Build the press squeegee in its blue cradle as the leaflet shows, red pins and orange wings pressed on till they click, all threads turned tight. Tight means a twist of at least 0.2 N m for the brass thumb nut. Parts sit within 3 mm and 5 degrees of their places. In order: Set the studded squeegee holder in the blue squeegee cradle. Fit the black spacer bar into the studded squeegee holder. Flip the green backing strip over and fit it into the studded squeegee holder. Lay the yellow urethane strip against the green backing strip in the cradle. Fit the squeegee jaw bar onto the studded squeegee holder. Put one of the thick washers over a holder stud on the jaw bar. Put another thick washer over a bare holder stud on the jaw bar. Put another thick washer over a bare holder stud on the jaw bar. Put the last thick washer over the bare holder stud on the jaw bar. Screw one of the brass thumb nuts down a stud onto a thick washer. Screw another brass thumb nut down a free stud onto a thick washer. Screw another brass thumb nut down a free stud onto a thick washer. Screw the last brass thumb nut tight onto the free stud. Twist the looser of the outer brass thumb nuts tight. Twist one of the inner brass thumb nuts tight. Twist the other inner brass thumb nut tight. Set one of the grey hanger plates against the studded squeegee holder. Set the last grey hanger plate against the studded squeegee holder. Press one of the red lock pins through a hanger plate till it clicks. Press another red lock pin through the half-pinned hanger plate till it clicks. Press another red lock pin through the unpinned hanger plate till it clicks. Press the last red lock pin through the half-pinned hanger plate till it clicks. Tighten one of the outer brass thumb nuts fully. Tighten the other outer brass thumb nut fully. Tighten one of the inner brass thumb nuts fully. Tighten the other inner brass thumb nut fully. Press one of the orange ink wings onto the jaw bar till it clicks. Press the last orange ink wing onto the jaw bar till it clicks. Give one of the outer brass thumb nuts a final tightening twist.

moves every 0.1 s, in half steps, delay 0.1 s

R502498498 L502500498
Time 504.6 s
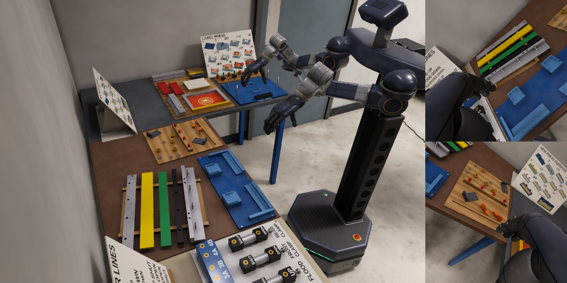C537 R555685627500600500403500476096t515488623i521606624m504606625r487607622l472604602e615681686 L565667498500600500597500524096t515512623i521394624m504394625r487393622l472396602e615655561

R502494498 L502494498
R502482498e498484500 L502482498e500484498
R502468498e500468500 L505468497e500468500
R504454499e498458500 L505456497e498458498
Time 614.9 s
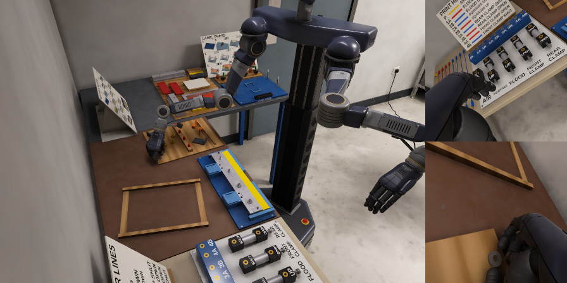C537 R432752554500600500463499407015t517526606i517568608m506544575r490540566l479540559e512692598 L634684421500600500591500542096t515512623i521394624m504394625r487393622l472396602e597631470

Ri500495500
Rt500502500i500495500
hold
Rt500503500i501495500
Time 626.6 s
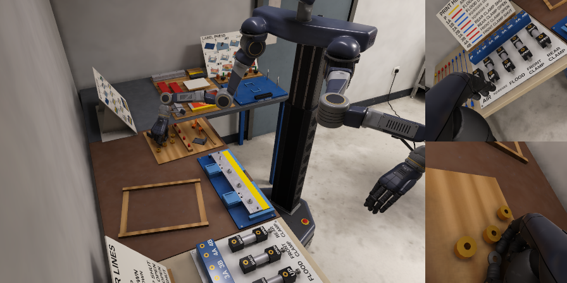C537 R433752586500600501463500407007t518531606i518562608m507544572r490540564l479539557e515694604 L634684421500600500591500541096t515512623i521394624m504394625r487393622l472396602e597631470

Rt500505498m500500497l500500498
R501500503i501493497m500500497r500500497l500500498
R501492503t500506497m500500497r500500497l501501498
R501480503
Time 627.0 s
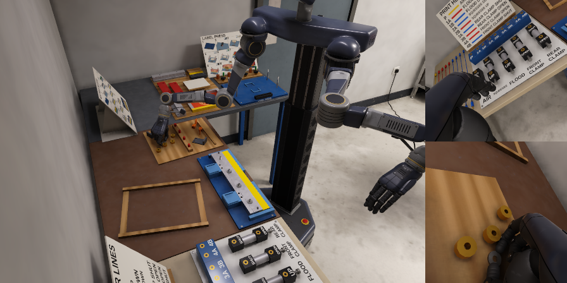C537 R433752586500600501463500407007t518531606i518562608m507544568r490540561l479539555e515694604 L634684421500600500591500541096t515512623i521394624m504394625r487393622l472396602e597631470

R504468499m500500497r500501497l500501498
R513460494
R529452485
R547446474i501492497m500501498r499501499l500501498
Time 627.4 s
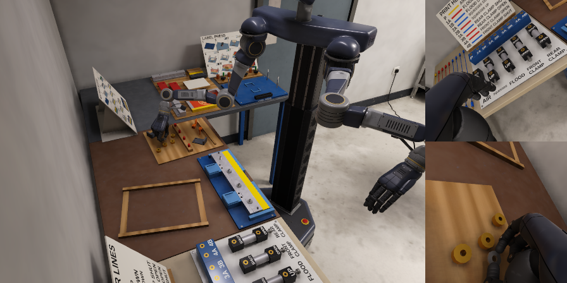C537 R434745585500600501463501407007t518531606i518562608m507544565r490541558l479541553e516695604 L633684422500600500591500541096t515512623i521394624m504394625r487393622l472396602e597631470

R567446462
R581450450498500499500
R591458447r500501499
R595464447
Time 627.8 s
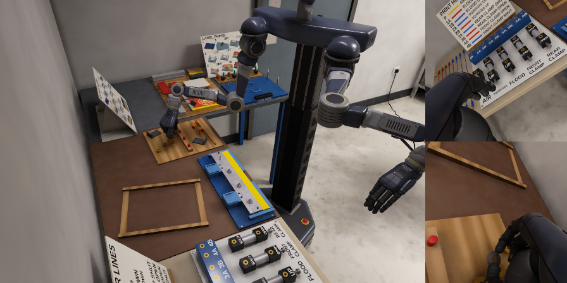C537 R450733575499600500463500407007t518531607i518562609m507545563r490542557l478542551e529699603 L634684421500600500591500541096t515512623i521394624m504394625r487393622l472396602e597631470

R596470445
R594474444
R596480445
R599486444
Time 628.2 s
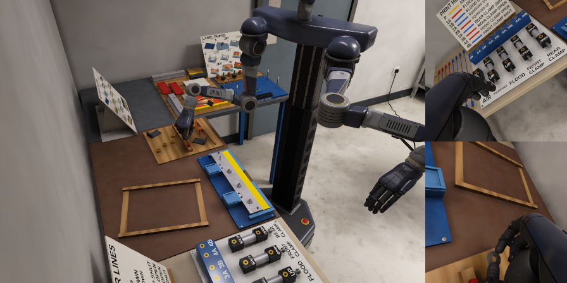C537 R471726563499600500462500407007t518531607i518562609m507545563r490542556l478542551e545702609 L634684421500600500591500542096t515512623i521394624m504394625r487393622l472396602e597631470

R599492444
R597500443
R596510445
R591520447
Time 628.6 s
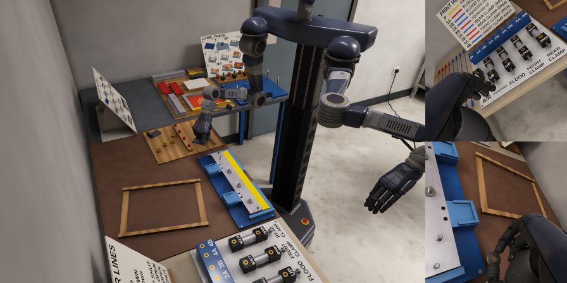C537 R493726550499600500463500407007t518531607i518562609m507545563r490542556l478542551e557701618 L634684421500600500591500541096t515512623i521394624m504394625r487393622l472396602e597631470

R572534460
R550546473
R526546488
R510538497
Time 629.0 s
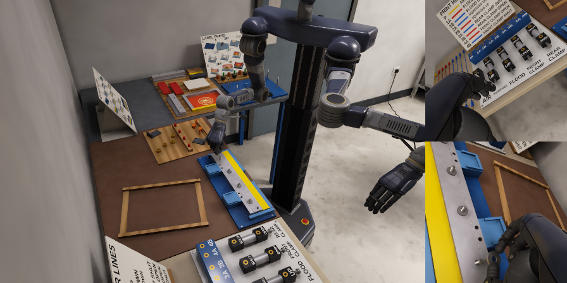C537 R508734541500600500463500407007t518531607i518562609m507545563r490542556l478542551e561699626 L634684421500600500591500541096t515512623i521394624m504394625r487393622l472396602e597631470

R499522502
R499506504
hold
hold
Rt499506497i502492495r500501500
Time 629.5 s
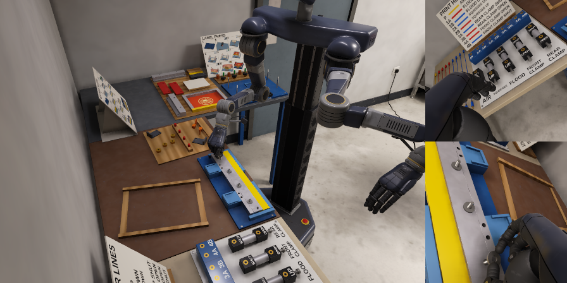C537 R508738541500600500463500407007t518531607i518562609m507545563r490542556l478542551e562699627 L634684421500600500591500541096t515512623i521394624m504394625r487393622l472396602e597631470

hold
hold
R499500504
hold
